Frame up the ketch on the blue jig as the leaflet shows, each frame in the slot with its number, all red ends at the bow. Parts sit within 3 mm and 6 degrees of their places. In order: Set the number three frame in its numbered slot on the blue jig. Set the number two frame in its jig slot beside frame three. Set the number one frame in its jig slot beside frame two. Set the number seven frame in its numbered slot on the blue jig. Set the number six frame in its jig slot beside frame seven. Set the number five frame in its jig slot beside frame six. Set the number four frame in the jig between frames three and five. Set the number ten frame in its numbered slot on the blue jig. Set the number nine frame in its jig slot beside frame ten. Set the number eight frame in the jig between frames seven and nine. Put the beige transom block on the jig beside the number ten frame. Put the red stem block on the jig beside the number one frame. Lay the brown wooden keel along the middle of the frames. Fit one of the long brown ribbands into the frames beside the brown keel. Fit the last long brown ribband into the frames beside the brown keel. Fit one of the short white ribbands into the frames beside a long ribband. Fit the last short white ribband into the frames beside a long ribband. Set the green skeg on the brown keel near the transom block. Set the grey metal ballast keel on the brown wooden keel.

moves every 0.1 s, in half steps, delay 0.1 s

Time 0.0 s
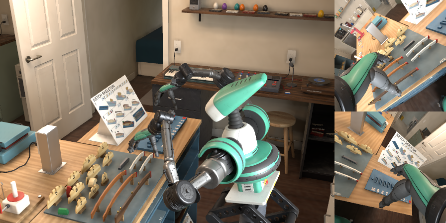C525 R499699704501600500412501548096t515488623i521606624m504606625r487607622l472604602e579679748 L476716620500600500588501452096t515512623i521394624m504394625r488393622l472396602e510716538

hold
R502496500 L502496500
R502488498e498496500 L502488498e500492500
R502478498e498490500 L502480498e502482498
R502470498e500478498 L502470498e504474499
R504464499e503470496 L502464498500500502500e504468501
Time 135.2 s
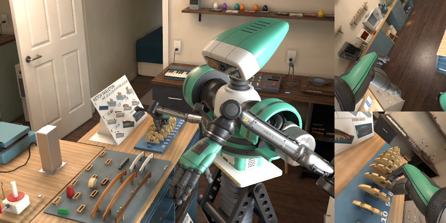C525 R490750734504600507532492594004t515537626i524557626m507556626r490543556l478541551e552700660 L514646455500600500583500556096t515512623i521394624m504394625r488393622l472396602e607639449

R498496498t500498500i500503500m500503500
R498494498t500493500i500507500m500506500r500499502l500499501
R500490500t500489500i500511500m500510500r500500504l500498505
R500478500t500486499i500514500m499514499r500499503
R498462498500498500500t500484499i500516500m499516499r500498506
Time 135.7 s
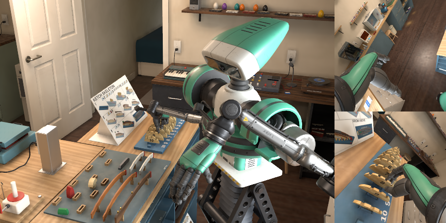C525 R490748734504600507532492595022t515528625i524566625m507565626r490542559l478540554e552700660 L514646455500600500583500556096t515512623i521394624m504394625r488393622l472396602e607639449

R490448486500488500500t500483500i500517500m499517500l501500502
R484442475498478498500t500483500i500517500m500517500r500501503
R476456463498470498500t500486500i500514500m500514500r500500502l501500502
R471478458498464498500i500507500r500500502l500500502e526490501
R470494456500462500500e529490499
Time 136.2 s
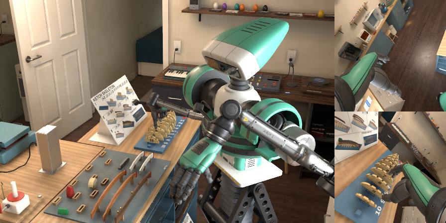C525 R485736728504600507514492599072t515504625i524592626m506591625r490541564l479539557e557698661 L514646455500600500583500556096t515512623i521394624m504394625r488393622l472396602e607639449

R470500456500462500500r500499501l500500502
R470504454498462500500
R468506453498462498500
R468504455498462498500
R468504455498462500500
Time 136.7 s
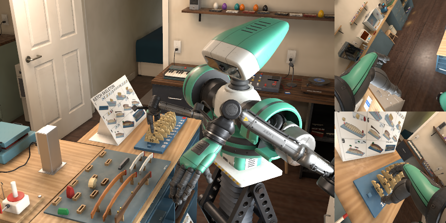C525 R477736715503600508478493597076t515502625i524593626m506592625r490540566l479539560e563696660 L514646455500600500583500556096t515512623i521394624m504394625r488393622l472396602e607639449

R470504456498462500500
R470504454500462500500e517484509
R470504456500462500500
R470504456498462500500
R468504455498462500500
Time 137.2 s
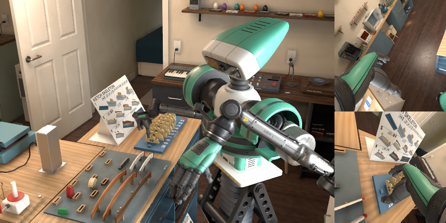C525 R469738703501600508445494584076t515502625i524593626m506592625r490540566l479539560e566693662 L514646455500600500583500556096t515512623i521394624m504394625r488393622l472396602e607638449

R468504453498462500500
R468504453498462498500
R470504456500462498500
R470504456500462500500
R470504456498462500500
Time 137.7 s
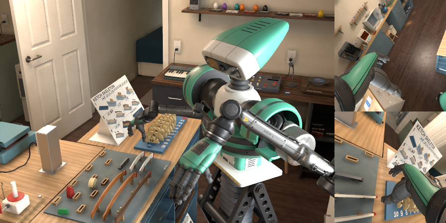C525 R460739691500600508419495559076t515502625i524593626m506592625r490540566l479539560e565690667 L514646455500600500583500556096t515512623i521394624m504394625r488393622l472396602e607638449

R470504456498462500500e486476530
R468504455498462500500e482476531
R468504455498462500500
R468504455498462500500
R468502455498462498500
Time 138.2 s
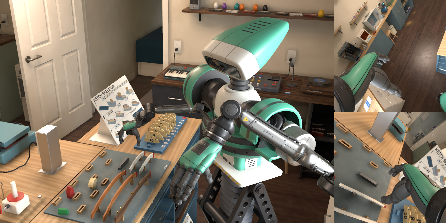C525 R452740678498600506404497527076t515502625i524593626m506592625r490540566l479539560e560684674 L514646455500600500583500556096t515512623i521394624m504394625r488393622l472396602e607639449

R470502454500462498500
R470504454500462500500
R470506456498462500500e462490517
R468504455498462500500e460500509
R468502455498462500500e457496510
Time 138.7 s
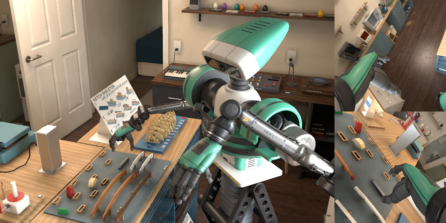C525 R443742666498600505400498491076t515502625i524593626m506592625r490540566l479539560e550681680 L514646455500600500583500556096t515512623i521394624m504394625r488393622l472396602e607639449

R468502455498462498500
R470504454498462498500
R470502454498462500500
R470504454498462500500
R468504455500462500500
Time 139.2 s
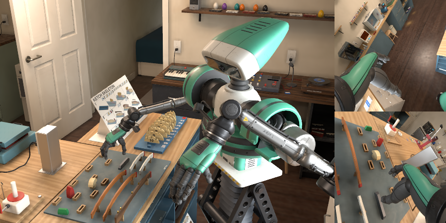C525 R436743655498600503408499460076t515502625i524593626m506592625r490540566l479539560e538677683 L514646455500600500583500556096t515512623i521394624m504394625r488393622l472396602e607639449

R468504455500462500500
R468504453498462498500
R470504454498462498500
R470502456498462500500
R470502456498462500500
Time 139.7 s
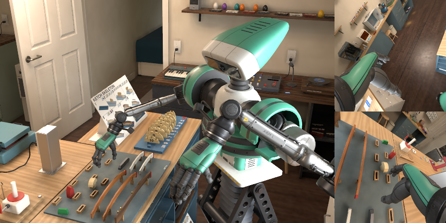C525 R427744641499600502431500428076t515502625i524593626m506592625r490540566l479539560e518674681 L514646455500600500583500556096t515512623i521394624m504394625r488393622l472396602e607639449

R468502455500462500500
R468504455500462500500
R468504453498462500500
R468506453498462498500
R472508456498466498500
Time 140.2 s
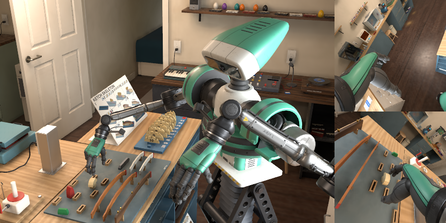C525 R418746629499600500461500408076t515502625i524593626m506592625r490540566l479539560e502680669 L514646455500600500583500556096t515512623i521394624m504394625r488393622l472396602e607639449

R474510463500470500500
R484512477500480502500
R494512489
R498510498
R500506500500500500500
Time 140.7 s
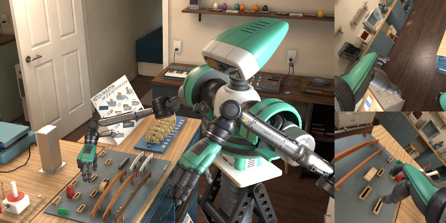C525 R414749622500600500479500402076t515502625i524593626m506592625r490540566l479539560e495683661 L514646455500600500583500556096t515512623i521394624m504394625r488393622l472396602e607639449

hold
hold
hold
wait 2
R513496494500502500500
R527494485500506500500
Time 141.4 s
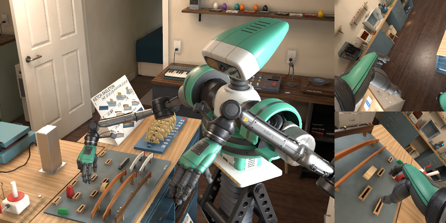C525 R414749622500600500479500402076t515502625i524593626m506592625r490540566l479539560e496684662 L514646455500600500583500556096t515512623i521394624m504394625r488393622l472396602e607639449

R544492474500510498500
R557490466500510498500
R557492468500510500500
R548498472498508500500
R528506483498506498500
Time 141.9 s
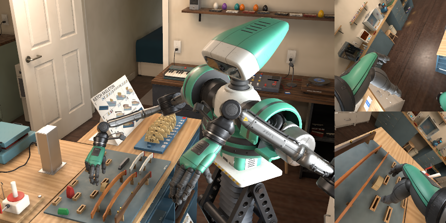C525 R427747615500600501471501404076t515502625i524593626m506592625r490540566l479539560e506682671 L514646455500600500583500556096t515512623i521394624m504394625r488393622l472396602e607639449

R509510494
R500510498
hold
R500502500
hold
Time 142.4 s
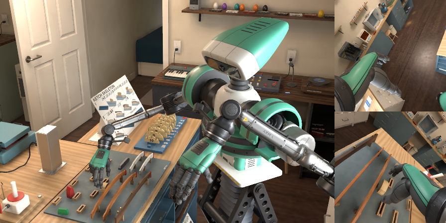C525 R429749613501600500469500405076t515502625i524593626m506592625r490540566l479539560e507682671 L514646455500600500583500556096t515512623i521394624m504394625r488393622l472396602e607639449

hold
hold
hold
R502508500t500504500i500497500m500495500
R504520501500498502500
R504534501t500504500i500497500m500495500
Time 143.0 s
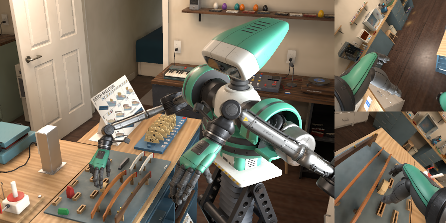C525 R429751613501600500469500405072t515504625i524591626m506590625r490540566l479539560e507683670 L514646455500600500583500556096t515512623i521394624m504394625r488393622l472396602e607639449

R502540500t500504500i500497500m500495500
R500534500t500504500i500497500m500495500
R500522500i500497500m500495500
R500510500t500504500i500497500m500495500
R500502500i500497500m500495500
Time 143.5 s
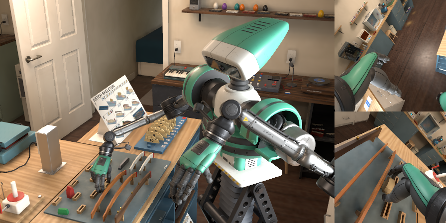C525 R430759613500600500470500405060t515509625i524586626m506582625r490540566l479539560e507687668 L514646455500600500583500556096t515512623i521394624m504394625r488393622l472396602e607639449

Rt500504500i500496500m500495500
Rt500504500i500496500m500495500
Rt500499500i500496500m501500500
Ri500496500m500501500
Ri500495500
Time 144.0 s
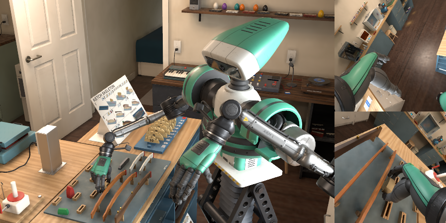C525 R430759613500600500470500405054t515511625i524580626m507579626r490540566l479539560e507687668 L514646455500600500583500556096t515512623i521394624m504394625r488393622l472396602e607639449

R500498500i500495500
R500486500i500498500
R500472500t500506499i500498499m500497499
R502456502t501511499i499497499m500495499r500501498l500500498
R505444507500502500500t501513499i499494499m500494499r500500497l501500497
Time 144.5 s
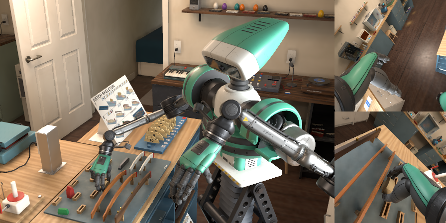C525 R430755613500600500470500405052t515511624i524578625m506578625r490540566l479539560e507684670 L514646455500600500583500556096t515512623i521394624m504394625r488393622l472396602e607639449

R511438527500512500500r500500497
R521444549500522498500t501512499i500492499m500494499r500500497l501501497
R531462563498530498500r500500497
R537484572498536500500r500500497l500500498
R539498576500538500500r500500497l500500498
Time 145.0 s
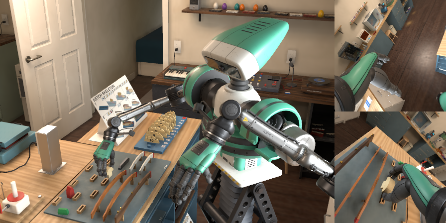C525 R435742624501600499453500412050t515512624i524577625m506577625r490540561l479540555e518671683 L514646455500600500583500556096t515512623i521394624m504394625r488393622l472396602e607639449

R538504580502538498500
R537506582502538498500i499493499r500501497l500501498
R537506582500536500500
R538506580500536500500e588528486
R538508580502538498500r499501499l500501499e587544472
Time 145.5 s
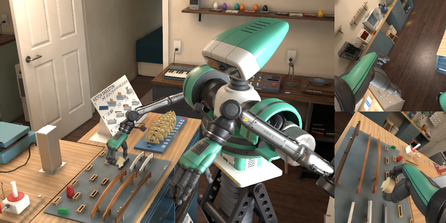C525 R445742646500600499426499433050t515512624i524577625m506577625r490541557l479541552e542674684 L514646455500600500583500556096t515512623i521394624m504394625r488393622l472396602e607638449

R538508580502538498500e580544464
R538508578500538498500e573544459
R538506578500538498500r500502499e562530463
R538506578502536498500e554528461
R538506578502536500500e546528460
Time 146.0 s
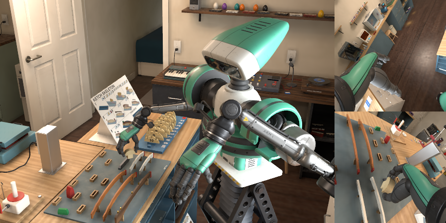C525 R455744667501600500407500463050t515512624i524577625m506577625r490543556l478542551e560684674 L514646455500600500583500556096t515512623i521394624m504394625r488393622l472396602e607638449

R539508576500538500500e541518467
R537506576500538500500e533506478
R536504578502536498500
R538506578502536498500
R536506578500538500500
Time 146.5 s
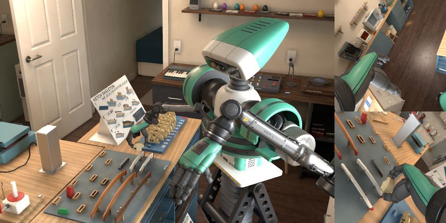C525 R465745688501600500400501497050t515512624i524577625m506577625r490543556l478542551e569686668 L514646455500600500583500556096t515512623i521394624m504394625r488393622l472396602e607639449

R537506576500538500500
R535506574502536500500
R531508565502530498500
R525512551500524498500
R514514531500514500500
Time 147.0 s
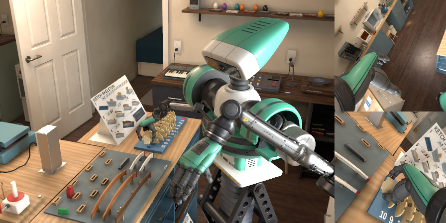C525 R474747707501600500404501529050t515512624i524577625m506577625r490543556l478542551e572688665 L514646455500600500583500556096t515512623i521394624m504394625r488393622l472396602e607639449

R506516511
R500510502502502500500
hold
hold
R500502498
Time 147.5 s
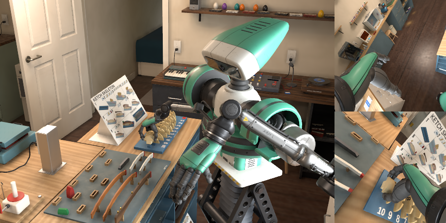C525 R476750710501600500406501534050t515512624i524577625m506577625r490543556l478542551e571689664 L514646455500600500583500556096t515512623i521394624m504394625r488393622l472396602e607639449

hold
R500500500
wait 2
R500502500502500500500
R500506500506498503500
R502510498507498503500
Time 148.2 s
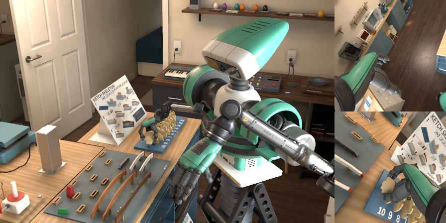C525 R476751710500600501406500533050t515512624i524577625m506577625r490543556l478542551e572689663 L514646455500600500583500556096t515512623i521394624m504394625r488393622l472396602e607639449

R502510498507500503500
R502510498507500503500
R500510498
R500510500
R500512500
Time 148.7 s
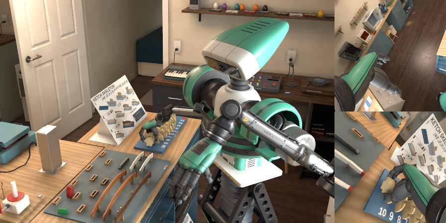C525 R476754710498600507406496532050t515512624i524577625m506577625r490543556l478542551e572690661 L514646455500600500583500556096t515512623i521394624m504394625r488393622l472396602e607639449

R500512500
R500512500
R500510500
R500508500
R502506500
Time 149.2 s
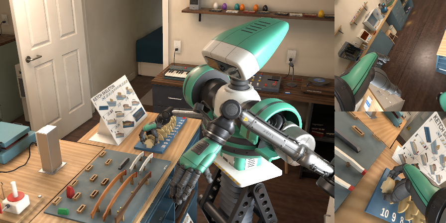C525 R476756710498600507406496532050t515512624i524577625m506577625r490543556l478542551e572691661 L514646455500600500583500556096t515512623i521394624m504394625r488393622l472396602e607639449

R502506500
hold
hold
R500500500
hold
hold
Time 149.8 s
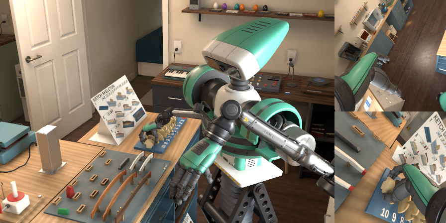C525 R476756710498600507406496532050t515512624i524577625m506577625r490543556l478542551e572691661 L514646455500600500583500556096t515512623i521394624m504394625r488393622l472396602e607639449

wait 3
Rt501506500i500496500m500497499
R502498500t500499500i500499500m500499500
Ri500501500m500501500
Rt500498500i500502500m500502500
R500498500t500498500i500502500m500502500
R500496500t500497500i500503500m500503500
R500494500t500496500i500507500m500507500r500498504l500498502
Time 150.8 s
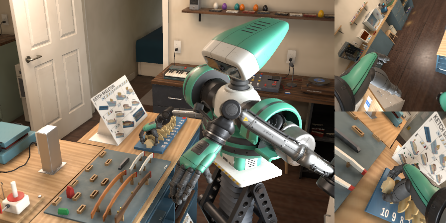C525 R476756710498600507406496533056t515509624i524580625m506580625r490543556l478542551e572691661 L514646455500600500583500556096t515512623i521394624m504394625r488393622l472396602e607639449

R500490500t500498500l501498503
R498480500r500498507l501498506
R498468500
R500466500r500500504
R500472500t500501500r500500502l500500502
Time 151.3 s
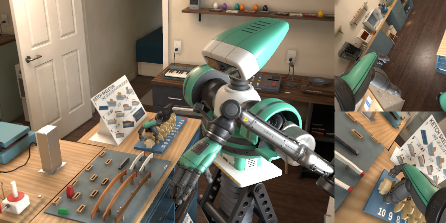C525 R476750710498600507406496532064t515507624i524586626m507586625r490541564l479539558e573689661 L514646455500600500583500556096t515512623i521394624m504394625r488393622l472396602e607639449

R500484500r500500502l500500502
hold
R500500500
hold
R498500498t500503500i499498500m500497500
R492500488502496500500t500505500i499495500m500495500
